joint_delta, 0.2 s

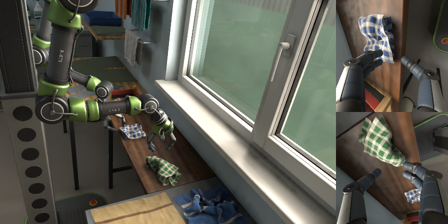R joints 1 -22 112 -10 -51 -156, 394 -231 122, 3 8 -100, -94 34 0, 47, tips 0 -33 145, 12 32 146, -12 31 147. L joints -34 -28 101 2 -78 25, 299 113 35, 57 -8 -82, -81 12 -58, 40, tips 0 29 145, 12 -28 147, -12 -28 146. Torso joints 779. Base. Camera -32 -1077 822, 41 78 -48, 91 -41 10

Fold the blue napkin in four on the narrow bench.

R500500500500500500501t500500500i500500501m500500500 L504501496498503482501t500500500i500500500m500500500 B500500500
